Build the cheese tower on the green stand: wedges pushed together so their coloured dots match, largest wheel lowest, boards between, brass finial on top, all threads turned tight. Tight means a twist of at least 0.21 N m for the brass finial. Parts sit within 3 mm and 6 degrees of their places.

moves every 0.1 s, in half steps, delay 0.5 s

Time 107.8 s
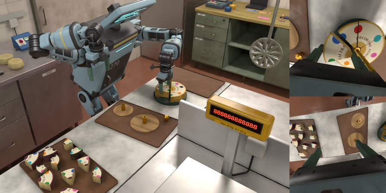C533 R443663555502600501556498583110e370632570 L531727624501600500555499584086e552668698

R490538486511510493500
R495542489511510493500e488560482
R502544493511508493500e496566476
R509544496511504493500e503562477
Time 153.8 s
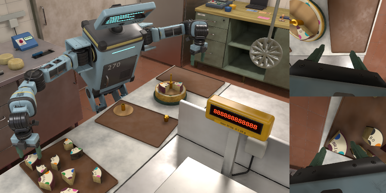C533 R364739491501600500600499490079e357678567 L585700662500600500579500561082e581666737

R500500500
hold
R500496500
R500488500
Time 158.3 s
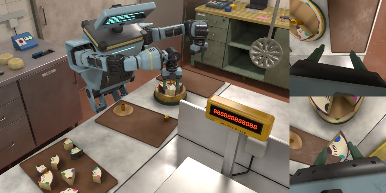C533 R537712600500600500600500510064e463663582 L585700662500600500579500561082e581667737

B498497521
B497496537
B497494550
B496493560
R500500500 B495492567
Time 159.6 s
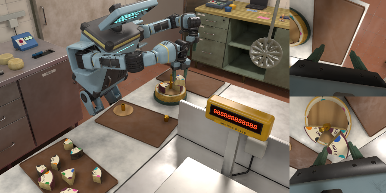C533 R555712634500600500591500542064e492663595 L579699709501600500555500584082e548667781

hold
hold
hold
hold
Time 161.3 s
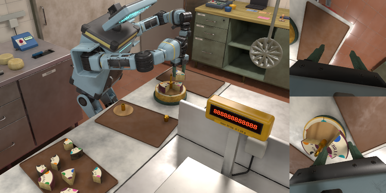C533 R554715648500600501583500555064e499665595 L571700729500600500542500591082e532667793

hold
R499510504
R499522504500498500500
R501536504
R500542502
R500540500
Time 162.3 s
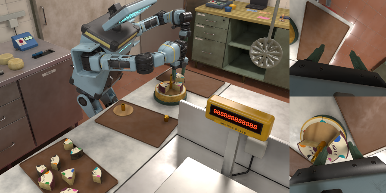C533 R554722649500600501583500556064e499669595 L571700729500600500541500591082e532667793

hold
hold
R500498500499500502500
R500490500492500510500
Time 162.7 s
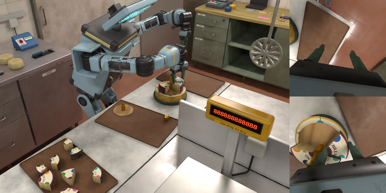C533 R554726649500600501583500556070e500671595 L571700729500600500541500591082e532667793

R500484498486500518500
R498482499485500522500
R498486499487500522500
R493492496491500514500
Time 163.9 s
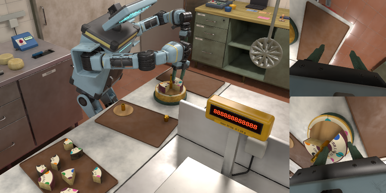C533 R551723647483598489581521555062e502668604 L571699729501600500542500591082e532667793

hold
hold
R500492500
R500478500
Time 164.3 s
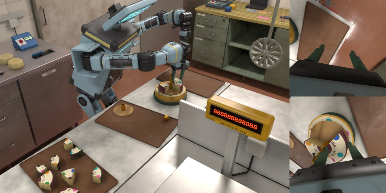C533 R551723647482598489581521555062e502668604 L571700729500600500541500591082e532667793

R500452500
R502428500501500498500
R501420494502498493500
R500426482506496490517
R498448449508492490500e477470440
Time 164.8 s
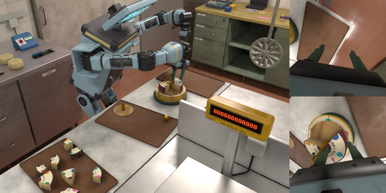C533 R551722647482598489581521555062e502668604 L571700729500600500541500591082e532667793

R497470417508488490500e469484415
R492486391510484489500e458498395
R488496380510482489500e449508389
R481500379508480492500e442512397
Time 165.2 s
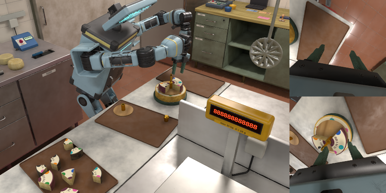C533 R551708647485598490581518556062e501661604 L571700729500600500541500591082e532667793

R478502380507480494500e439512408
R476498382503482497500e440512422
R472500383501482498500e441510432
R469502386500480500500e438508439
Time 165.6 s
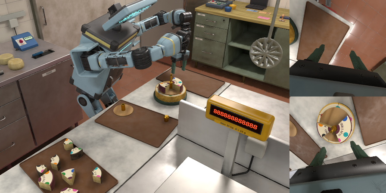C533 R550700627495600496576506565079e491658580 L571700729500600500541500591082e532667793

R465498387500480500500e438506445
R461502390500480502500e439510451
R460498392500480500500e438508455
R457500395498482500500e437508460
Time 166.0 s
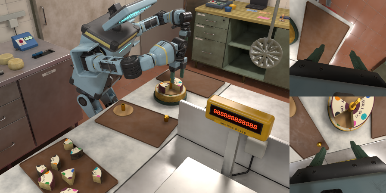C533 R545700602500600500566500575079e478661562 L571700729500600500541500591082e532667793

R453500398498482500500e436506464
R449498399500480500500
R447500399500480500500
R444502404499480502500
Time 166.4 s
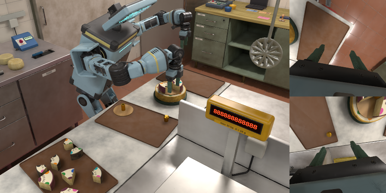C533 R537700577500600501553499584079e464662551 L571699729500600500541500591082e532666793

R441500407499480502500
R437498410500482500500
R435500411500482500500e437504484
R432500413500480500500e439500488
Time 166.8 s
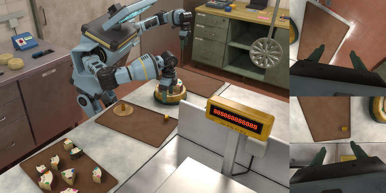C533 R526700555501600501541499591079e451664544 L571699729501600500541500591082e532666793

R428498414500480500500
R425498417498480500500
R423502420498480500500
R420500424500480500500
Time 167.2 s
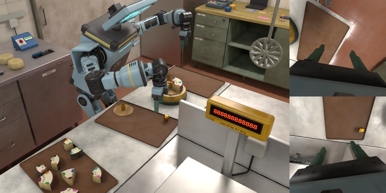C533 R513700535500600501527499596079e438666540 L571700729500600500541500591082e532667793

R416500423500482500500
R414500426500482500500
R411500429498480500500
R408500432499480502500
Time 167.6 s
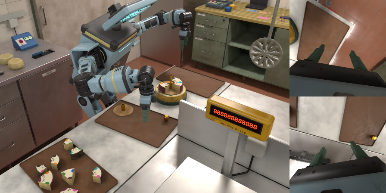C533 R497700517500600500512500599079e425667538 L571700729500600500541500591082e532666793

R404500434500480502500
R400502435500480500500
R399508438498480500500
R395526439498480500500
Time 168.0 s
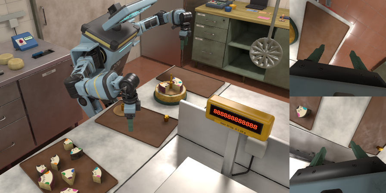C533 R478700500501600501498499600079e414669538 L571700729500600500541500591082e532666793

R394546443500480500500
R388562444500480500500
R387568447500480500500
R394570453498482500500
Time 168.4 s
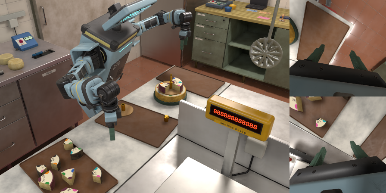C533 R460701488501600501485499599079e408670539 L571700729500600500541500591082e532666793

R404570461498484500500
R429568472498490500500
R455566482500494500500
R480558493500496500500
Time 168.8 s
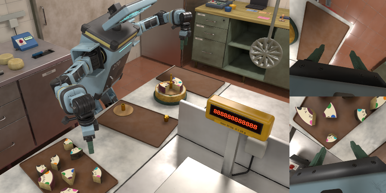C533 R433712474501600501469500595079e398673541 L571700729500600500541500591082e532666793

R493546498
R500526500
R502512500
R502504500
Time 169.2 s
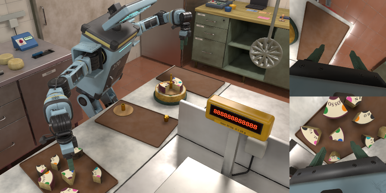C533 R415727467501600500460500591079e397675541 L571699729501600500541500591082e532666793

R500502500
hold
hold
hold
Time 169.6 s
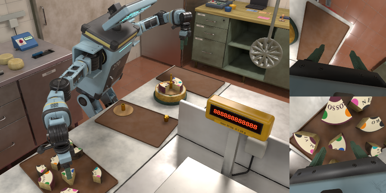C533 R414735466501600500458500591079e397676541 L571700729500600500541500591082e532666793

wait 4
R500502502
hold
hold
hold
R500512500
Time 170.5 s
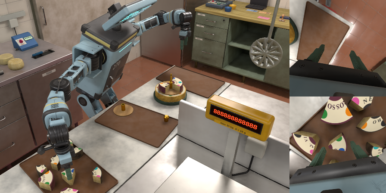C533 R414735466501600500459500591079e397676541 L571700729500600500541500591082e532666793

R501524498
R501530498
R502528500
R500518500
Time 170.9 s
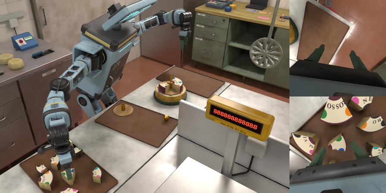C533 R414736466501600500459500591079e397676541 L571700729500600500541500591082e532666793

R500508500500500500481
hold
hold
hold
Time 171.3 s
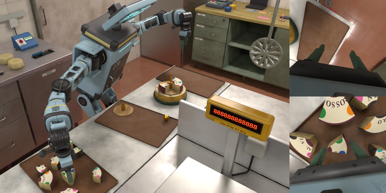C533 R414741466501600500459500591079e398678541 L571700729500600500542500591082e532666793

hold
R500492500
R500480500
R500452500
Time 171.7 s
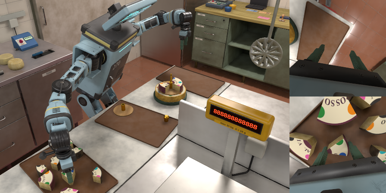C533 R414742466501600500459500591064e399678541 L571700729500600500541500591082e532666793

R500424500
R500404500
R500396502
R508394506
R522396513
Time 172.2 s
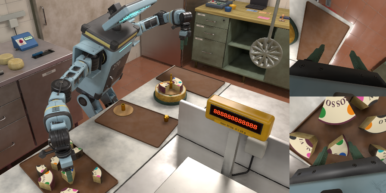C533 R414739466501600500459500591064e398677541 L571700729500600500541500591082e532666793

R551396531500502502500
R574402544500504502500
R563430540
R541464527500502500500
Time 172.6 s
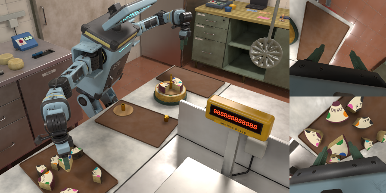C533 R414715466502600500459501591064e398673541 L571699729501600500541500591082e532666793

R529482520
R527482518e498488500 Le500500502
R529480520
R531478519500502500500
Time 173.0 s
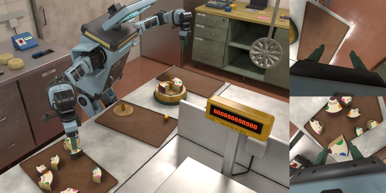C533 R426696474500600500460500592064e400670540 L571700729500600500541500591082e532666793

R527482520e506492501
R545480533500504500500
R573478557500506498500
R594482574500504498500e500480502 Le500498502
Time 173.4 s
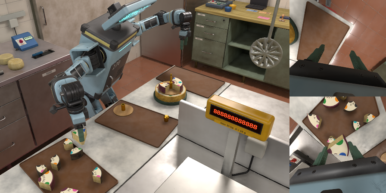C533 R432691478501600500461501592064e400668540 L571699729501600500542500591082e532666793

R595496580502504500500e510486500
R595500580502506500500e518490498 Le499494502
R591504579502506500500e526492496
R587498582501506498500e526484498
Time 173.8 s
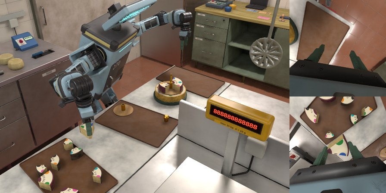C533 R443688486501600499464501593064e401666540 L571699729501600500542500591082e533667793

R586500586500506500500
R585500589500506500500
R583500589
R577500589501504498500e546472501
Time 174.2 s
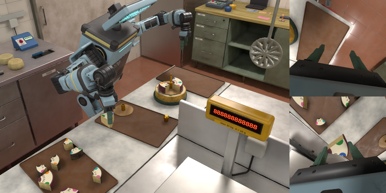C533 R463687503500600500467500594064e404663540 L571699729501600500541500591082e532666793

R575500591501506498500e546470503
R571498592502506500500e553468506
R570500594502506500500e553470508
R566502597500506500500e558472511
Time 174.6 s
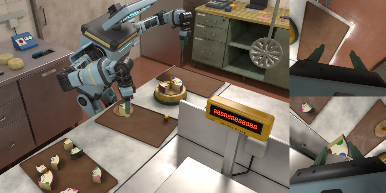C533 R481687521500600500471500596064e412659540 L571700729500600500541500591082e532666793

R562500598500506500500e559474513
R561500599e566474517
R559500601501504498500e567474521
R555502602500506500500e568476525
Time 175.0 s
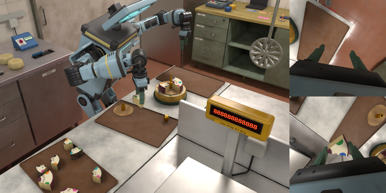C533 R497687541500600500475500597064e423652541 L571699729500600500541500591082e532666793

R552498605500506500500e569472531
R548500608502506500500e570472537
R546498608501506498500e569474541
R544498609500506498500e574488542
